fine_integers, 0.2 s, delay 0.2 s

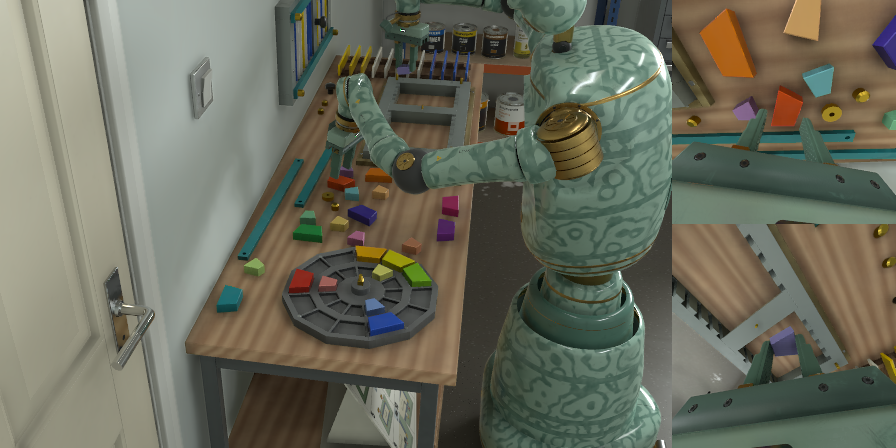R 490 -512 152, 0 -1 -100, 92 -38 0, 32. L 591 -71 50, 17 -8 -98, 36 93 -1, 47. Base. Camera 275 1638 973, 16 -83 -53, -98 -19 -1
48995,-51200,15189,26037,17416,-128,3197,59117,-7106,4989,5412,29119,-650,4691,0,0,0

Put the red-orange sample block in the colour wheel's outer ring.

48994,-51203,15190,26037,17415,-129,1861,59272,-6871,2902,5298,29234,-644,4691,10,5,-2
